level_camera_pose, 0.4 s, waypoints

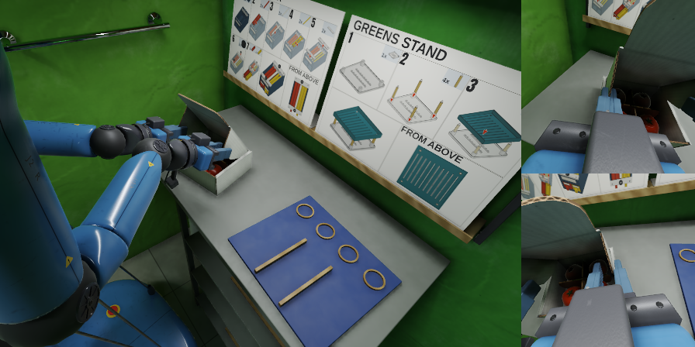R -70 494 614, 56 45 70, 78 1 -63, 24. L -198 507 713, 57 33 75, 79 0 -61, 2. Base. Camera 631, 5 68 73, 100 -7 0
R483624403556545570578501437024 L451627428557533575579500439002 B500500500

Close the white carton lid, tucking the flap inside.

R480621400556545569578500437024 L450627428557534575580499440000
